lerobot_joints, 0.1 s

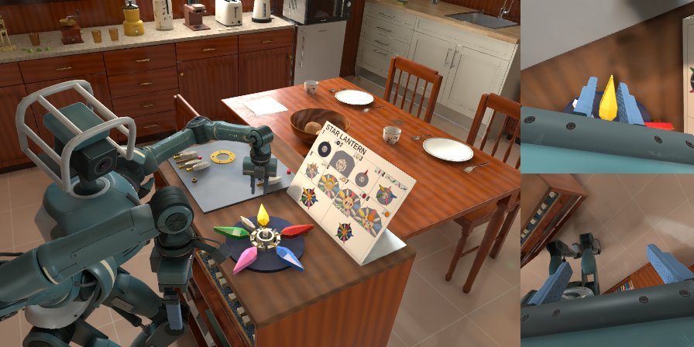R joints 1 133 26 97 -42 105 -156, 330 -349 280, 0 0 -100, 0 -100 0, 110. L joints 97 53 -79 95 -84 106 -50, 472 277 81, -1 0 -100, 100 -6 -1, 30. Torso joints 253. Base. Camera 470 -877 911, 0 83 -55, 100 1 2
{"right_j1.pos": 1.4, "right_j2.pos": 132.7, "right_j3.pos": 26.0, "right_j4.pos": 97.0, "right_j5.pos": -42.2, "right_j6.pos": 105.0, "right_j7.pos": -156.5, "right_grip.pos": 100, "left_j1.pos": 96.7, "left_j2.pos": 52.6, "left_j3.pos": -79.2, "left_j4.pos": 95.3, "left_j5.pos": -83.8, "left_j6.pos": 105.9, "left_j7.pos": -49.5, "left_grip.pos": 27, "t1.pos": 253.3, "forward.pos": 0.0, "left.pos": 0.0, "turn_left.pos": 0.0}

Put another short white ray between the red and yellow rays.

{"right_j1.pos": 1.4, "right_j2.pos": 132.8, "right_j3.pos": 26.1, "right_j4.pos": 96.8, "right_j5.pos": -42.2, "right_j6.pos": 105.1, "right_j7.pos": -156.5, "right_grip.pos": 100, "left_j1.pos": 97.5, "left_j2.pos": 55.2, "left_j3.pos": -80.5, "left_j4.pos": 90.5, "left_j5.pos": -85.5, "left_j6.pos": 105.6, "left_j7.pos": -74.2, "left_grip.pos": 27, "t1.pos": 252.7, "forward.pos": 0.0, "left.pos": 0.0, "turn_left.pos": 0.0}
